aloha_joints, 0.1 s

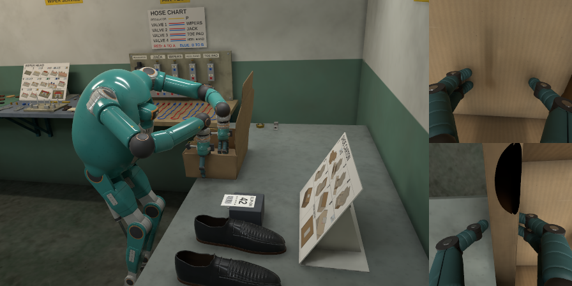R joints 71 53 -52 105 71 -96 -28, 467 -178 33, -1 -2 -100, -1 100 -2, 39, tips 0 -29 146, 12 28 146, -12 28 147. L joints 86 33 -66 83 73 -89 -23, 511 38 18, 0 -1 -100, -1 100 -1, 92, tips 0 56 145, 12 -54 147, -12 -54 146. Torso joints 437. Base. Camera 867 -1546 735, -23 90 -37, 97 23 -6
[1.498, 0.580, -1.151, 1.456, 1.282, -1.545, -0.409, 0.73, 0.000, 0.056, 0.145, 0.012, -0.054, 0.147, -0.012, -0.054, 0.146, 1.233, 0.923, -0.912, 1.836, 1.246, -1.678, -0.497, 0.31, 0.000, -0.029, 0.146, 0.012, 0.028, 0.146, -0.012, 0.028, 0.147, 0.437, 0.000, 0.000, 0.000]

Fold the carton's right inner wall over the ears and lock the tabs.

[1.488, 0.579, -1.154, 1.450, 1.280, -1.533, -0.414, 0.72, 0.000, 0.054, 0.146, 0.012, -0.055, 0.147, -0.012, -0.053, 0.147, 1.276, 0.877, -0.971, 1.816, 1.193, -1.745, -0.457, 0.31, 0.000, -0.029, 0.146, 0.012, 0.027, 0.146, -0.012, 0.028, 0.147, 0.437, 0.000, 0.000, 0.000]
